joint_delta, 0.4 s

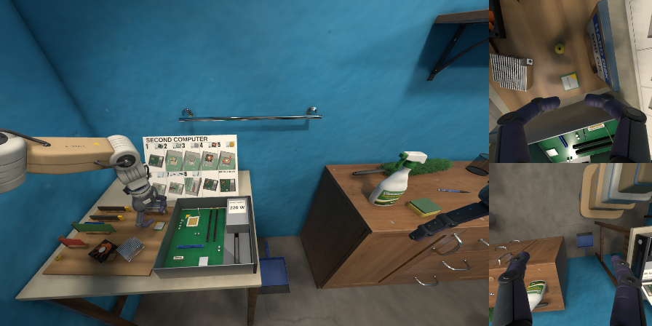R joints 158 49 -134 122 -81 39 59, 301 -363 1108, 0 0 -100, 0 100 0, 126, tips 0 -74 146, 0 74 147. L joints 100 40 -126 79 -62 12 -61, 435 387 849, -1 0 -100, 98 -18 -1, 34, tips 0 29 131, 0 -22 128. Torso joints 511. Base. Camera 107 10 1394, 79 9 -61, 11 -99 0

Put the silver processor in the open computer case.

R500499500500499500500500i500500500 L498502501504504494502509t500501499i500493502 B500500500
